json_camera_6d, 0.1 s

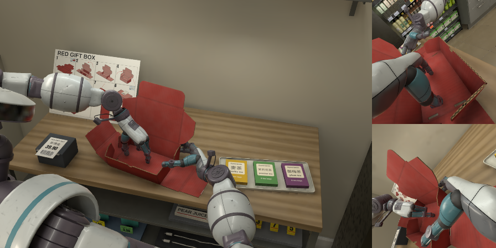R -56 121 1496, -96 -7 27, 28 -32 90, 119, tips 21 -25 145, 30 157 133, 6 149 142. L -199 130 1577, -1 81 59, -89 -27 36, 52, tips 21 -8 153, 21 -108 155, 9 -54 93. Base. Camera 1057, 2 -81 -59
{"right": {"position": [-0.056, 0.121, 1.496], "rotation": [-0.022, -0.944, -0.329, 0.283, -0.321, 0.904], "gripper": 0.119, "thumb": [0.021, -0.025, 0.145], "index": [0.030, 0.157, 0.133], "middle": [0.006, 0.149, 0.142]}, "left": {"position": [-0.199, 0.130, 1.577], "rotation": [-0.451, 0.519, -0.726, -0.893, -0.274, 0.358], "gripper": 0.052, "thumb": [0.021, -0.008, 0.153], "index": [0.021, -0.108, 0.155], "middle": [0.009, -0.054, 0.093]}, "base": [0.000, 0.000, 0.000]}

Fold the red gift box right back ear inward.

{"right": {"position": [-0.060, 0.116, 1.504], "rotation": [0.034, -0.953, -0.301, 0.371, -0.267, 0.889], "gripper": 0.119, "thumb": [0.021, -0.029, 0.143], "index": [0.030, 0.151, 0.137], "middle": [0.006, 0.145, 0.143]}, "left": {"position": [-0.201, 0.148, 1.589], "rotation": [-0.448, 0.511, -0.733, -0.893, -0.288, 0.345], "gripper": 0.058, "thumb": [0.024, -0.006, 0.153], "index": [0.022, -0.114, 0.155], "middle": [0.009, -0.054, 0.093]}, "base": [0.000, 0.000, 0.000]}
